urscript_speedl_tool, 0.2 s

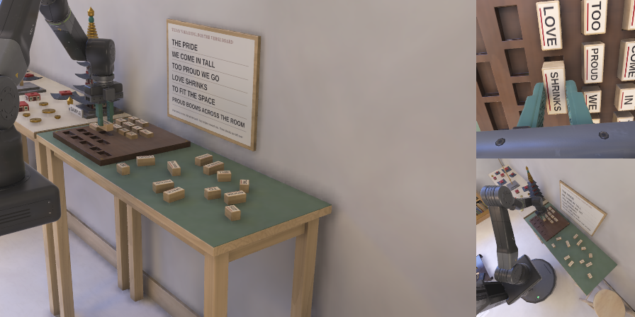R -408 524 1779, 0 100 0, 77 0 64, 23. Base. Camera 1324, 1 34 94, 100 -3 0

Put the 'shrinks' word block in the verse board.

speedl(in_tool([0.003, 0.002, 0.022, 0.00, 0.00, 0.00]), a=5)
rq_move(232)
set_base([0.000, 0.000, 0.00])
